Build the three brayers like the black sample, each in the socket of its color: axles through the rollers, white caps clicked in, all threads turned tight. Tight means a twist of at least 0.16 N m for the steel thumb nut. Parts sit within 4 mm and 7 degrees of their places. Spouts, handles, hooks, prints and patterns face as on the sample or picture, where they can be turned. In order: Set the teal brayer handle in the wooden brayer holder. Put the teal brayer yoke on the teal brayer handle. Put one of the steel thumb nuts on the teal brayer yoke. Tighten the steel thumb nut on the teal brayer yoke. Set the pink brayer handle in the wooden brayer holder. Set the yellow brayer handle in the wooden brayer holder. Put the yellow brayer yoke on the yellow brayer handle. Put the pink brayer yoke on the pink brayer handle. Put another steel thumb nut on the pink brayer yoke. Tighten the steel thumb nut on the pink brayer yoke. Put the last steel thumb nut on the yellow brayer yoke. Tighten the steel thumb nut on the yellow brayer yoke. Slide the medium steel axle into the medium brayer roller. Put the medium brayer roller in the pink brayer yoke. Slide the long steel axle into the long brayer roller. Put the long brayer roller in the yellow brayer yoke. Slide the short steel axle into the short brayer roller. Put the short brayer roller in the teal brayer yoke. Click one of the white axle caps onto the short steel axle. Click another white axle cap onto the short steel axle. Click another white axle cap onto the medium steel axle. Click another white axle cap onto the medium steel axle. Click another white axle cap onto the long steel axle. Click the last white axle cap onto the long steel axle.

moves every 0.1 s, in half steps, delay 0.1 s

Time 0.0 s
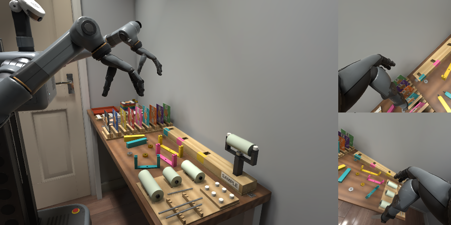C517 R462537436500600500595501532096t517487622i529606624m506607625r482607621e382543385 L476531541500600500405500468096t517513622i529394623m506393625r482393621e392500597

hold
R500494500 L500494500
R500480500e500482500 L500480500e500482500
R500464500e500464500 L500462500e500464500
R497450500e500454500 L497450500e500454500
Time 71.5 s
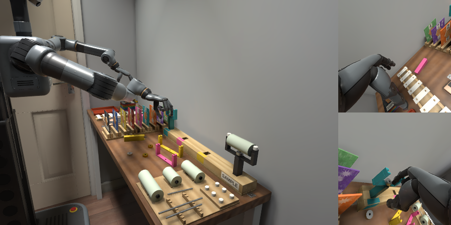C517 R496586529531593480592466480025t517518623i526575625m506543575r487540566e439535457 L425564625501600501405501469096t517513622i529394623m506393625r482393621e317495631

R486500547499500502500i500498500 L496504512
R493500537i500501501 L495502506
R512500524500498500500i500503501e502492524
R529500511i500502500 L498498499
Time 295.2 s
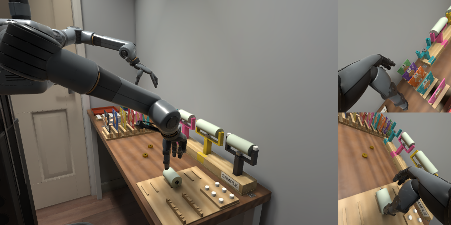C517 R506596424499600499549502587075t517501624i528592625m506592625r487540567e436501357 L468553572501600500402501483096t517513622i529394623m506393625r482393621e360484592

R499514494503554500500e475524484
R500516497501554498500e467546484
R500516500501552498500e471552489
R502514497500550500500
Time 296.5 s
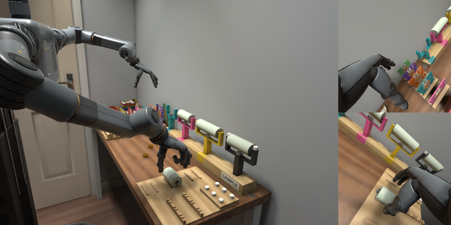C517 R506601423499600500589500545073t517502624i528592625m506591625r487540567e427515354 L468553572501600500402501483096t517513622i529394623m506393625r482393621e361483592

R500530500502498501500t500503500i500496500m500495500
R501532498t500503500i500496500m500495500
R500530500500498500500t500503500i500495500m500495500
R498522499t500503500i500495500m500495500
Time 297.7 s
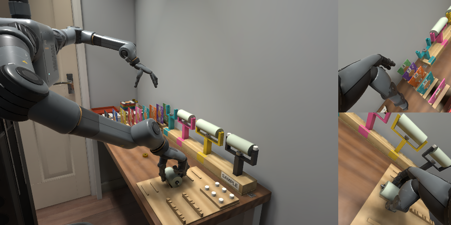C517 R507610423499600501589501546044t517513624i526574625m506574625r487540567e427521356 L468553572501600501402501483096t517513622i529394623m506393625r482393621e361483592

Rt500505500i499495500
Rt500505500i500499500m500501500
R498500499t501507499i500496499m500495499r500500499
Rt501514497i499493498m500491497r500500497
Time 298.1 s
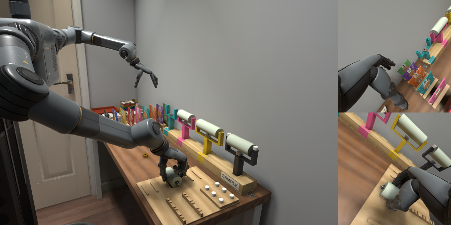C517 R507610423499600501589501546041t517516624i526572625m506574625r487540567e427521356 L468553572501600500402501483096t517513622i529394623m506393625r482393621e361483592

Rt502520496i499489497m500488496
R500496500r500500497
R500490500t501520496i499488498m500489497r500500497
R499472504i499489498r500500497
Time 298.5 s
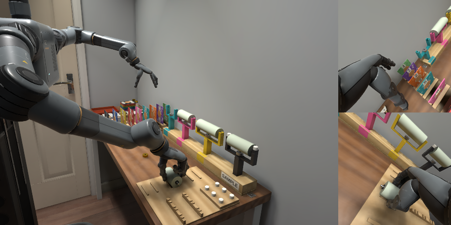C517 R506610423499600501589501546038t517517624i526571624m506571624r487540564e427521356 L468553572501600500402501483096t517513622i529394623m506393625r482393621e361483592

R501450513r500500497
R500432527
R500420544t502520496r500500497
R501420563
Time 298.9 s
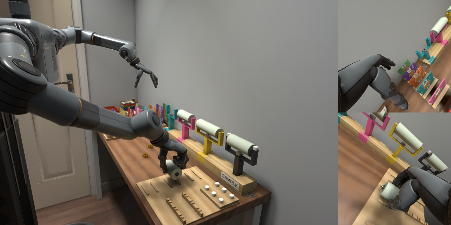C517 R506599427499600501589501546038t516517623i526571625m506571624r487540560e429515355 L468553572501600501402501483096t517513622i529394623m506393625r482393621e361483592

R501426577
R500436589r500501498
R501442594e543510536
R501448597
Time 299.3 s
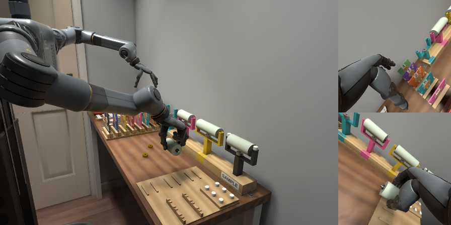C517 R507584444499600501589501546038t516517623i526571625m506571624r487541558e436516361 L468553572501600501402501483096t517513622i529394623m506393625r482393621e361483592

R501454597r500501499
R499458600
R499460600
R499464603
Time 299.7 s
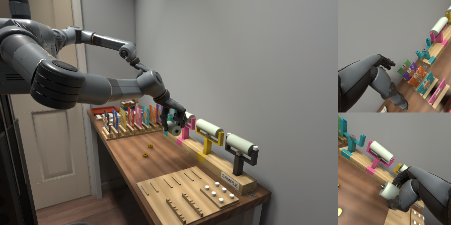C517 R507575465499600500589501546038t516517623i526571625m506571624r487542557e446521374 L468553572501600501402501483096t517513622i529394623m506393625r482393621e361484592

R501468604e547510581
R499470606
R499472606
R499474606
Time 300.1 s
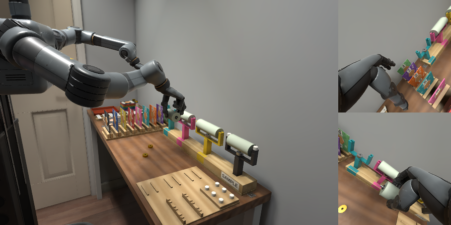C517 R507568488499600500589501546038t516517623i526571625m506571624r487542556e455523393 L468553572501600501402501483096t517513622i529394623m506393625r482393621e361484592

R499478606
R499484606
R499490606e513488601
R498498605e506486601
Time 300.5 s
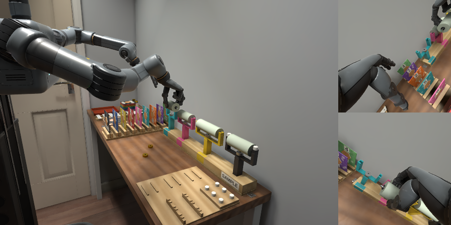C517 R507565511499600500589501546038t516517623i526571625m506571624r487542556e459522414 L468553572501600501402501483096t517513622i529394623m506393625r482393621e361484592

R497510602e497490602
R498524588
R502532566t503520496r500501500
R501532540
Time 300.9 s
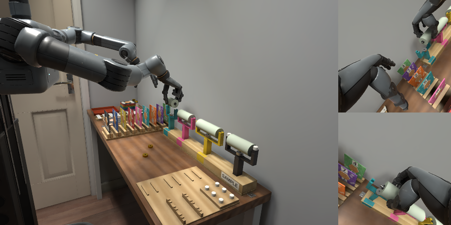C517 R506568531499600500589501546038t516517623i526571625m506571624r487542556e457521434 L468553572501600500402501483096t517513622i529394623m506393625r482393621e361484592

R501524516
R500514503
hold
hold
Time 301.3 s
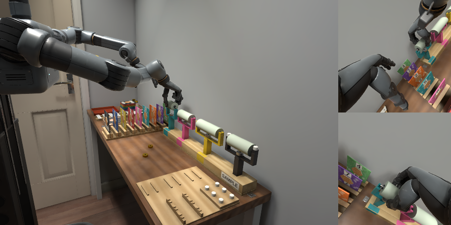C517 R506573535499600500589501546038t517517624i526571625m506571624r486543556e456522437 L468553572501600501402501483096t517513622i529394623m506393625r482393621e361484592

hold
hold
R501500498
R503502500500498500500
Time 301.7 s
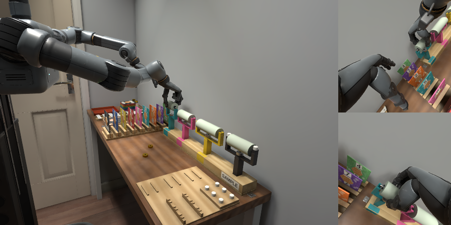C517 R506573535499600501589501546038t517517624i526571625m506571624r486543556e456522436 L468553572501600500402501483096t517513622i529394623m506393625r482393621e361484592

R503504500
R500506500502498501500
R500508500
R500510500
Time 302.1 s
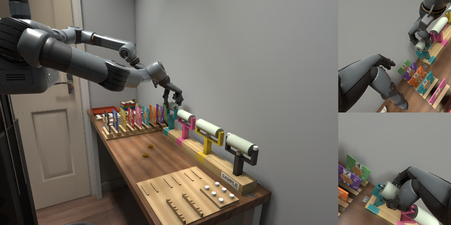C517 R507574535499600501588501548038t517517624i526571625m506571624r486543556e456523436 L468553572501600500402501483096t517513622i529394623m506393625r482393621e361484592

R498510499
R498508499
R500506500
R500506500
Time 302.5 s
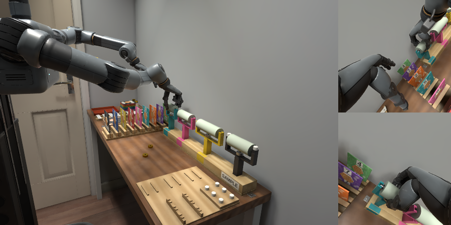C517 R507577535499600501588501548038t517517624i526571625m506571624r486543556e455524437 L468553572501600500402501483096t517513622i529394623m506393625r482393621e361484592

R498504499
R497502500
hold
hold
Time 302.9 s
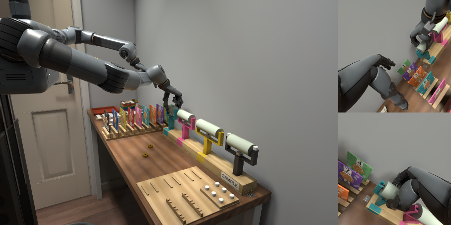C517 R507578535499600501588501548038t517517624i526571625m506571624r486543556e455524437 L468553572501600500402501483096t517513622i529394623m506393625r482393621e361484592

hold
R500500500t500510499i500494499m500495499
Rt500499500i500499500m500499500
Ri500501500m500501500
Rt500499500i500502500m500502500
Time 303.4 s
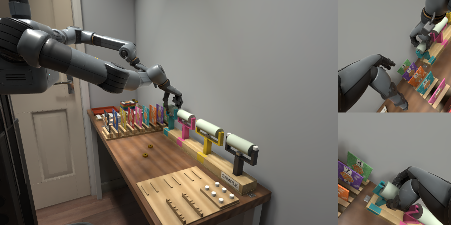C517 R507577535499600501588501548040t517515624i526571625m506571625r486543556e455524437 L468553572501600500402501483096t517513622i529394623m506393625r482393621e361484592

Rt500499500i500503500m500503500
Rt500498500i500503500m500503500
Rt500494500i501509500m500508500r500499504
Rt500496500r500499505
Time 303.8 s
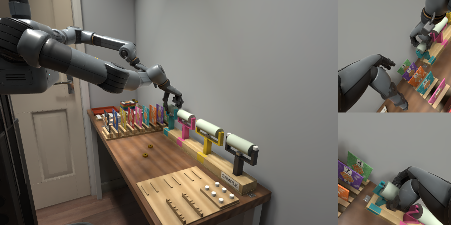C517 R506578535499600501588501548047t517513624i526576625m506576625r486543557e455524437 L468553572501600500402501483096t517513622i529394623m506393625r482393621e361484592

Rt500499500m500506500r500499505
Ri500502500r500499505
Rr500499505
Rr500499504
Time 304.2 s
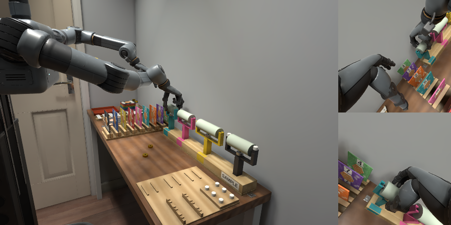C517 R506578535499600501588501548054t517511624i527582625m506582625r487541564e455524437 L468553572501600500402501483096t517513622i529394623m506393625r482393621e361484592

Rr500499503
hold
hold
R500494500
R500488500
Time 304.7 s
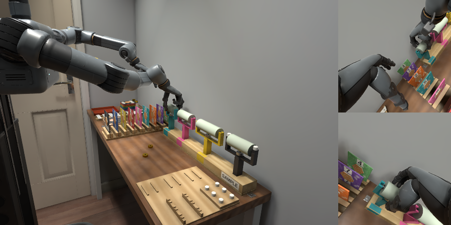C517 R506577535499600501588501548054t517512624i527582625m506582625r487540567e455524437 L468553572501600500402501483096t517513622i529394623m506393625r482393621e361484592

R500478500
R500472500
R501468498
R501468498
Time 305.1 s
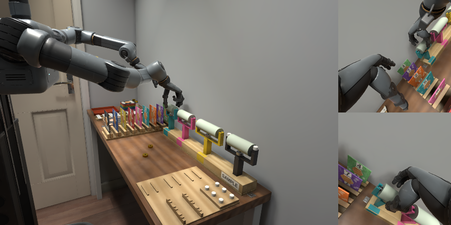C517 R507572535499600501588501548054t517512624i527582625m506582625r487540567e456522436 L468553572501600500402501483096t517513622i529394623m506393625r482393621e361484592

R500472500
R500480500
hold
hold
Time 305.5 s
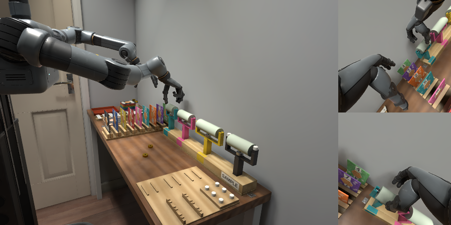C517 R507568535499600501588501548054t517512624i527582625m506582625r487540567e457521436 L468553572501600500402501483096t517513622i529394623m506393625r482393621e361484592

hold
Rt500499500i500501500m500499500
Rt500494501i501507501m500489495
Rt500486501i502515501m500471480
Rt500480499i502520499m500465461
Rt500481497i502516497m500474458
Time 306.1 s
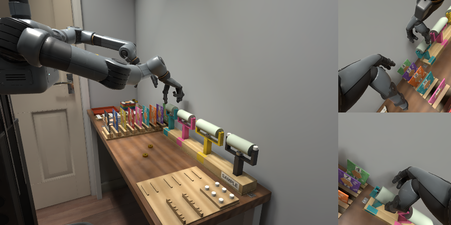C517 R507568535499600501588501548059t517502625i528593626m506562613r487540567e457521436 L468553572501600500402501483096t517513622i529394623m506393625r482393621e361484592

Ri501509498m500489473
Rm500497490
Rm500500495
Rm500500496
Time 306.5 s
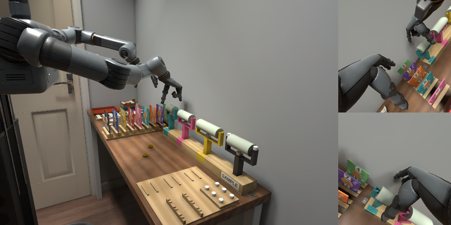C517 R507568535499600501588501548071t517487622i529606624m506543579r487540567e457521436 L468553572501600500402501483096t517513622i529394623m506393625r482393621e361484592

hold
R500496497t500510502i500497501 L499500502
R501484491500502500500t500515502i499491501 L496500512500498500500
R506468482498506499500t500517497i499489501e511482485 L494504528500494500500
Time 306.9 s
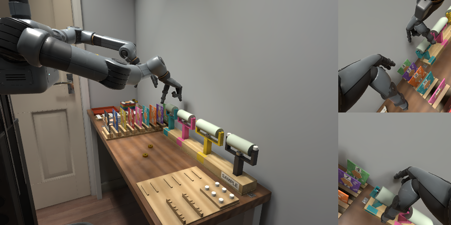C517 R507567535499600501588501547066t517491623i529604624m506544575r487540567e457520435 L467553573501600500402501482096t517513622i529394623m506393625r482393621e360483592

R512448467498510499500t500512494i499488500 L489512546500490500500
R518432449500512500500t500511488i499488494 L486524559500486500500
R522428432500514500500t500512487i499488489 L485538558500486500500
R526432420499516502500t500512490i499488485 L488544551500486500500
